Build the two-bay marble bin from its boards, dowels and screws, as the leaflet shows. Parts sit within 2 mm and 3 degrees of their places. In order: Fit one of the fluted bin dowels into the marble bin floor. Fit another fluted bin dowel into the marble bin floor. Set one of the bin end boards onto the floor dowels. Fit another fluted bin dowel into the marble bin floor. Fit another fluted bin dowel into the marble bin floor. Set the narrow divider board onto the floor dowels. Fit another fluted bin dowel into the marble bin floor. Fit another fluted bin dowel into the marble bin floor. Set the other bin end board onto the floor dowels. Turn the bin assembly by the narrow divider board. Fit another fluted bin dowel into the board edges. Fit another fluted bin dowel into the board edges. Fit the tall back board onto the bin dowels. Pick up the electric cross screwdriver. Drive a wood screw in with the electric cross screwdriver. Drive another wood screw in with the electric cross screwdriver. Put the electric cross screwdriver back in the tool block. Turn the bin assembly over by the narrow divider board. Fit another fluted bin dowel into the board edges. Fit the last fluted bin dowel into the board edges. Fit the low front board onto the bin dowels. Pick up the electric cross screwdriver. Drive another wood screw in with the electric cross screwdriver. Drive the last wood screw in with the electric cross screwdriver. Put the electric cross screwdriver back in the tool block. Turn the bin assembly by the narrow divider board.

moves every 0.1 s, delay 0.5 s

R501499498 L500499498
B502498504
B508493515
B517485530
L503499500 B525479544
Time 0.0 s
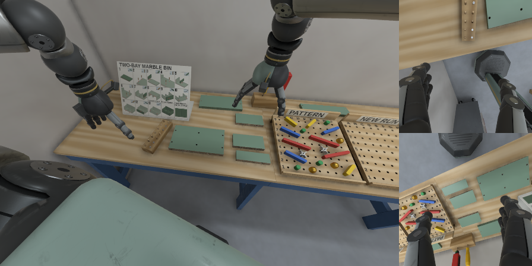C550 R551580346500600501411499545126t500425645i523574647m500574647r477574647e576499274 L426595336501600500590500455126t500576645i523426647m500426647r477426647e377507281

B531473556
B536470564
B539468570
B541467573
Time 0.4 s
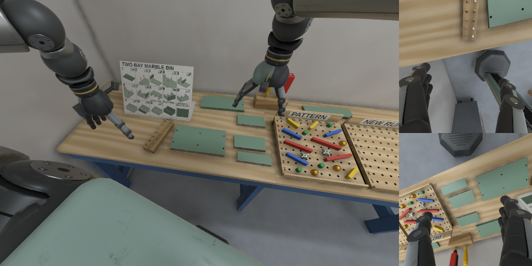C550 R552579347500600501411500545126t500425645i523574647m500574647r477574647e577499275 L427595336501600500589499455126t500576645i523426647m500426647r477426647e378507282

R498499499 B540467572
B537470566
B532473558
B527477549
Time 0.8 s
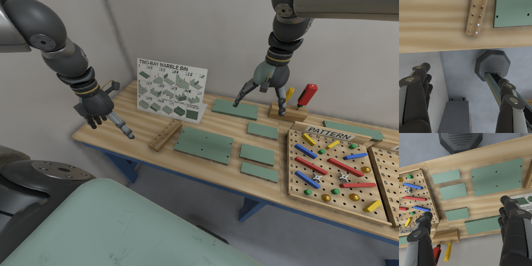C550 R552580347499600501411499545126t500425645i523574647m500574647r477574647e575499274 L426595336500600500589500455126t500576645i523426647m500426647r477426647e377507282

B520483536
B511491521
hold
hold
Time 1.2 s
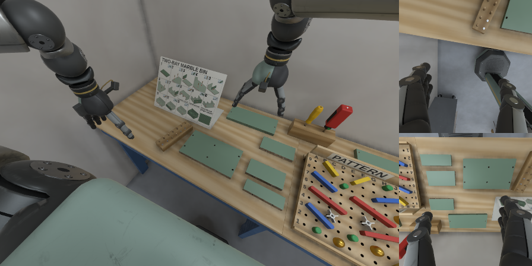C550 R551580346499600500411499545126t500425645i523574647m500574647r477574647e574499274 L426595336501600500589500455126t500576645i523426647m500426647r477426647e376507281

hold
hold
hold
hold
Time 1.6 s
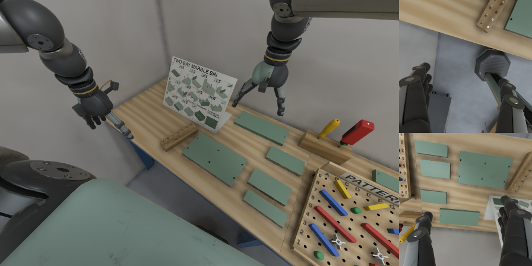C551 R551580346499600500411499545126t500425645i523574647m500574647r477574647e574499273 L425595335500600500589500455126t500576645i523426647m500426647r477426647e376507280

hold
hold
hold
hold
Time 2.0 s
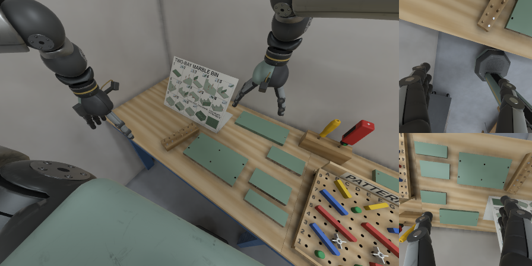C550 R552580346500600501411499545126t500425645i523574647m500574647r477574647e576499274 L426595336501600500589500455126t500576645i523426647m500426647r477426647e377507281

Li500499500r500499500
Li500493497r500493497
Li500486493r500486493
Li500482490r500482490
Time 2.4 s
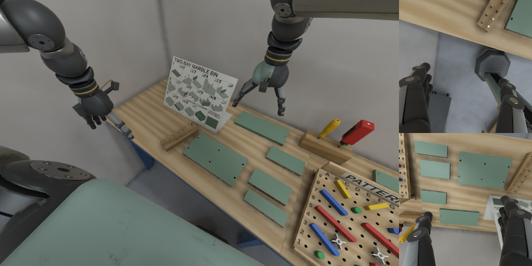C550 R551580346500600501411499545126t500425645i523574647m500574647r477574647e576499274 L426595336501600500589500455126t500576645i523426647m500426647r477426647e377507281

Li500479486r500479486
Li500484489r500484489
hold
Li500495496r500495496
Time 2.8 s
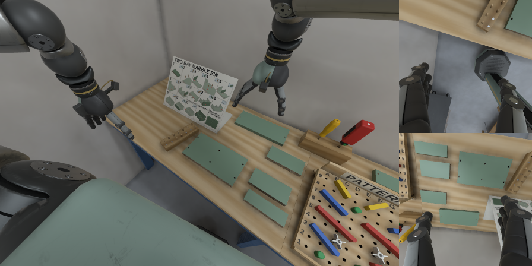C550 R551580346500600500411499545126t500425645i523574647m500574647r477574647e575499274 L426595336501600500589500455126t500576645i523420644m500426647r477420644e377507281

hold
L502501499500500499500t500497500i500499499m500503500r500499499
L504506499499499497500t500494500m500506500e500501503
L506511500498498495500t500491500m500509500e500501503
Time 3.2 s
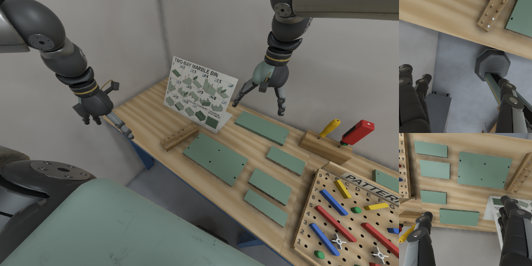C550 R551580346500600500411499545126t500425645i523574647m500574647r477574647e575499274 L426595336501600500589500455126t500576645i523398630m500426647r477398630e377507281

L509515501498496492500t500489500m500510500e499504503
L511516502498495490500t500490500m500511500
L511515504497495490500t500492500m500511500
L511515504497496489500t500494500m500511500
L511514505497495489500t500494500m500511500
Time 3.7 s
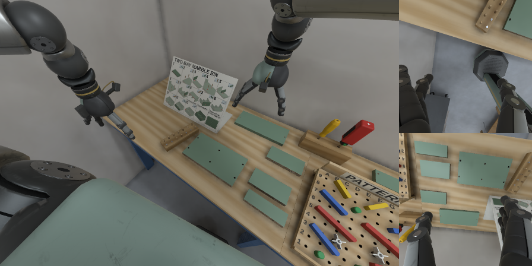C550 R551580346500600501411499545126t500425645i523574647m500574647r477574647e575499274 L427597336504600499590496456124t500572645i523398629m500430647r477398629e377508281

L511513505496495489500t500494499m500511500
L511512506496495490500t500493499m500511500
L511511507496495490500t500492499m500512500
L512511508496495490500t500492500m500512500
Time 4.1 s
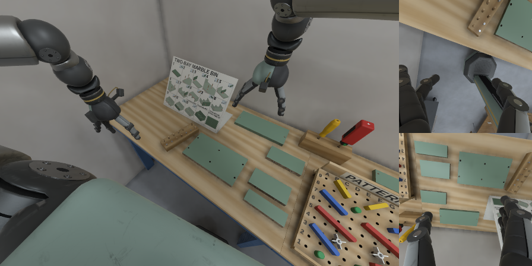C550 R551580346500600501411499545126t500425645i523574647m500574647r477574647e576499274 L432605338520598495591480464098t500560646i523398629m500445647r477398629e374513283

L512511510496495490500t500491500m500512500
L513510511496494490500t500491500m500512500
L514510512496494492500t500491500m500512500
L515509513496494494500t500491500m500512500
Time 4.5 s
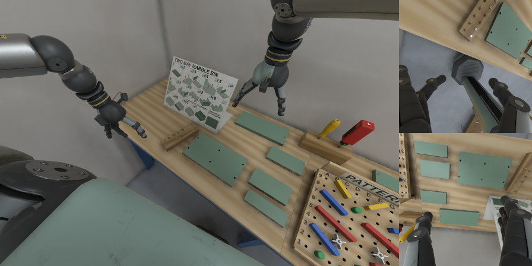C550 R551580346500600501411499545126t500425645i523574647m500574647r477574647e576499274 L437611341535593490589463472078t500553645i523398629m500458647r477398629e372520286

L516509513496495495500t500490500m500511500
L515508513497495497500t500489500m500506500
L515506514498495500500t500488500m500505500
L516505515498496503500t500488500
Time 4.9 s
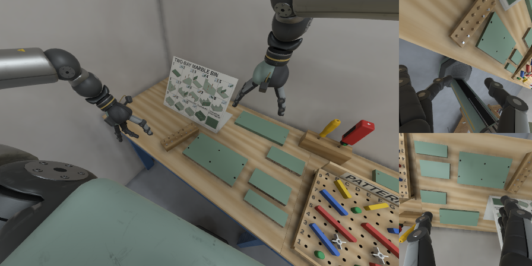C550 R551580346500600501411499545126t500425645i523574647m500574647r477574647e576499274 L442615345548587488585451481059t500545645i523398629m500470647r477398629e371526289

L516505515499496505500t500488500
L515505515500496507500t500496500m500504499e514554528
L514505514500497508500t500488496i500503502m500519492r500503502e519547527
L513503511501498508500t500498500i500500499m500499500r500500499e520528527
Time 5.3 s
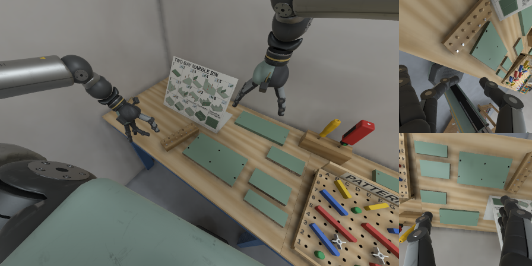C550 R551580346500600501411499545126t500425645i523574647m500574647r477574647e576499274 L450620352554583487583445492035t500534645i523398629m500481647r477398629e372538298

L511502509501499507500t500495500i500499499m500496501r500499499e517508523
L510502508501499507500e515497520
L510502509501498508500e516494520
L511502509502498509500e517490521
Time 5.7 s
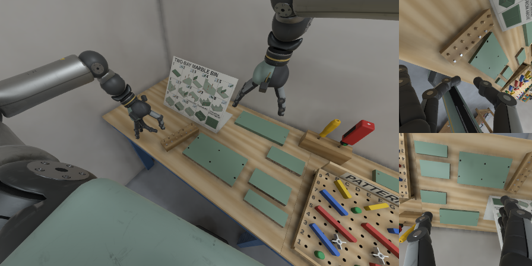C550 R551580346500600501411499545126t500425645i523574647m500574647r477574647e576499274 L456622358548587488587451497023t500525645i523398629m500484647r477398629e375554306

L512504510502499509500e519487522
L513505512502499511500e524486523
L513506512502498512500e528487526
Re498501501 L514507512503498512500e531486525
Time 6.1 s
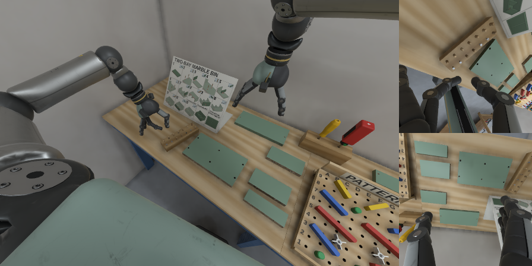C550 R551580346500600501411499545126t500425645i523574647m500574647r477574647e576499274 L461624364537592490593463499019t500520645i523397629m500484646r477397629e384559317

L514509512503498512500e531486524
L513511512503499512500e533490523
L511514510503499511500e531495520
L507516506503499508500e526496513
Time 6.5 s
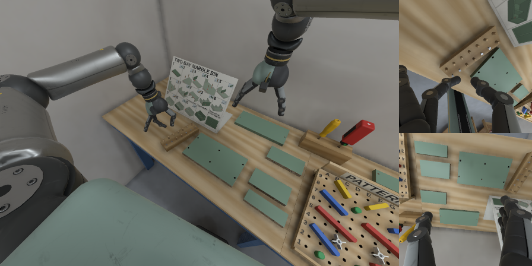C550 R551580346500600500411500545126t500425645i523574647m500574647r477574647e576499273 L466627369522597494598478500019t500519645i523397629m500483646r477397629e394553327

L504515502502499505500e516496508
L502510499501499503500e509497505
L501505498e505499503
Le502498501
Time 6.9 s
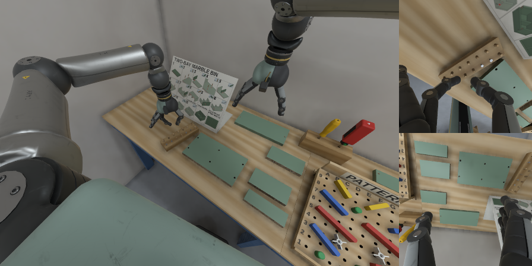C550 R551580346500600500411499545126t500425645i523574647m500574647r477574647e575499273 L471632374505600498600495501019t500519645i523397629m500483646r477397629e407549336

hold
L501499499
hold
L501501499
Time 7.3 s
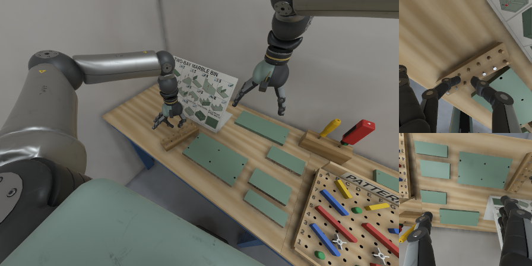C550 R551580346500600501411499545126t500425645i523574647m500574647r477574647e575498273 L472637375500600500600500502019t500519645i523397629m500483646r477397629e411547338

L502507499500501500500e504497502
L503512499e506497503
L505514499500501500500e509495504
L504513499500501500500e509498504
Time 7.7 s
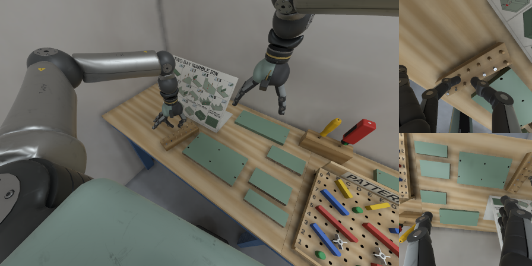C550 R551578346500600500411499545126t500425645i523574647m500574647r477574647e575498273 L472636375500600500600500502019t500519645i523397629m500483646r477397629e411546338

L502512499e506502503
L501510499e503503502
L500506499
L501502499
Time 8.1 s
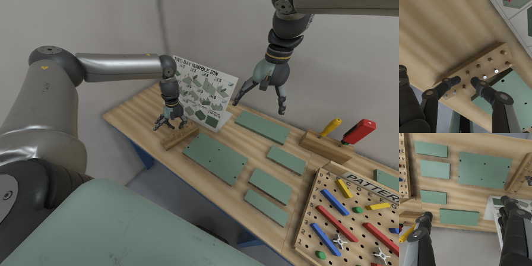C550 R551578346500600501411499545126t500425645i523574647m500574647r477574647e575498273 L473641375500600500600500501019t500519645i523397629m500483646r477397629e414544339

hold
L500499498
hold
hold
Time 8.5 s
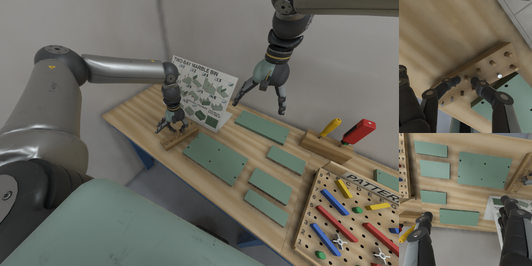C550 R551578346500600500411499545126t500425645i523574647m500574647r477574647e575498273 L473646376500600500600500500019t500519645i523397629m500483646r477397629e415545340

hold
hold
L501498498
hold
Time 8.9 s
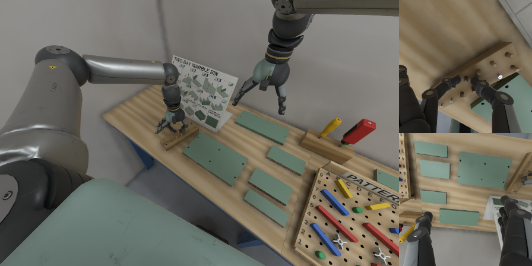C550 R551578346500600500411499545126t500425645i523574647m500574647r477574647e575498273 L473646376500600500600500500019t500519645i523397629m500483646r477397629e415545340

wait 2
L500499499501501500500t500498500m500502500
Lt500495500m500505500
hold
Lt500495500m500505500
Lt500495500m500505500
Lt500495500m500505500
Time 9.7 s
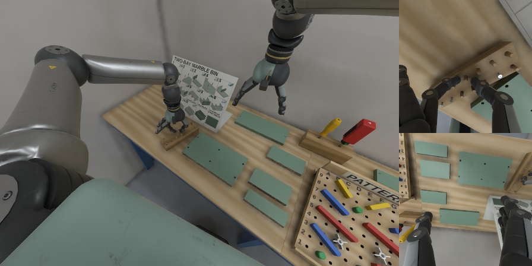C550 R551578346500600500411499545126t500425645i523574647m500574647r477574647e575498273 L473646375500600500600500500019t500519645i523397629m500483646r477397629e415545340

Lt500495500m500505500
Lt500499499i500501501m500503498r500501501
L500499499t500496498i500504504m500508496r500504504
Lt500495497i500506505m500510495r500506505
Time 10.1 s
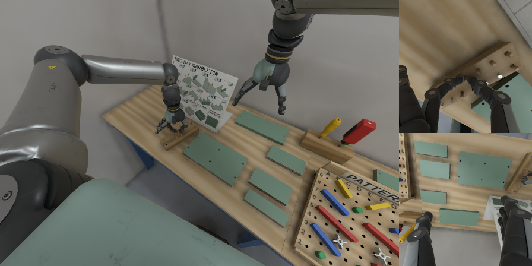C550 R551578346500600500411499545126t500425645i523574647m500574647r477574647e575498273 L473646375500600500600500500009t500514645i523397629m500488647r477397629e415545340

Li500506505r500506505
Lt500494497i500506505r500506505
Lt500494498i500506505r500506505
Li500507505r500507505
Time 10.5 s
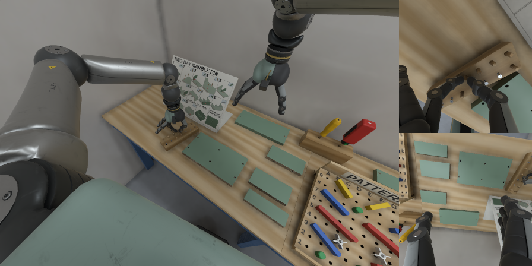C550 R551578346500600500411499545126t500425645i523574647m500574647r477574647e575498273 L473646376500600500600500500005t500512645i523397629m500490647r477397629e415545340

L500495499
L500488499
L501482498i500505503r500505503
L501480498500499500500i500506503r500506503
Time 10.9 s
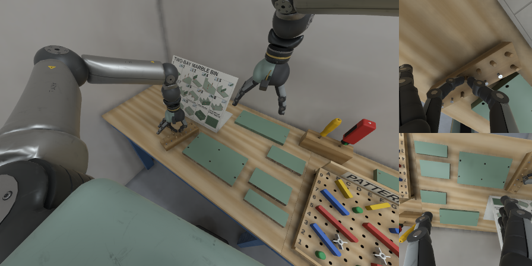C550 R551578346500600500411499545126t500425645i523574647m500574647r477574647e575498273 L473646376500600500600500500003t500512644i523403634m500491646r477403634e415545340

L503480494500496500500e500490499
L507481488500491500500i500505503r500505503e502485499
L512486481499485500500i500505503r500505503e504487500
L516492475499478500500e506490501
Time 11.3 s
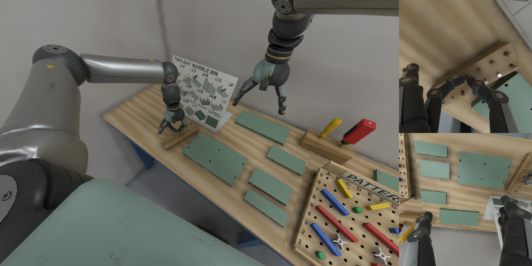C550 R551578346500600500411499545126t500425645i523574647m500574647r477574647e575498273 L473644376500600500600500500003t500512645i523410639m500491646r477410639e414544339

L518496471500474501500e510493503
L518498471500473501500e510498504
L518502472500475500500e508501504
L517507473500478500500
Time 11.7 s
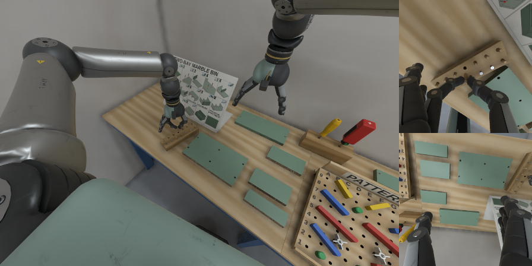C550 R551579346500600500411499545126t500425645i523574647m500574647r477574647e575498273 L475635373500600501600500509003t500512645i523417643m500491646r477417643e414538338

L513511479499483500500
L507513489500491500500
L502510496500497500500
hold
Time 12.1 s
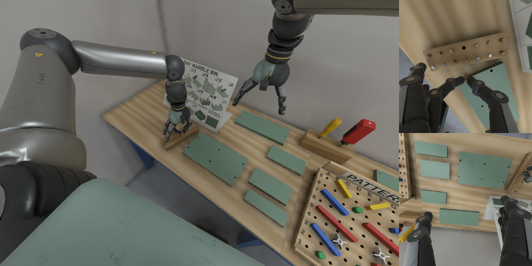C550 R551578346500600500411499545126t500425645i523574647m500574647r477574647e575498273 L481634362500600500591500541003t500512645i523420645m500491646r477420645e416536339

hold
hold
L500500499
L501503499
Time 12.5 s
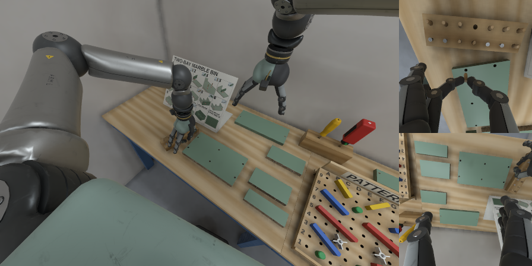C550 R551578346500600500411499545126t500425645i523574647m500574647r477574647e574498273 L487639354500600500578500562003t500512645i523420645m500491646r477420645e419539341

L502507498
L502508498
L502508498
L501505498
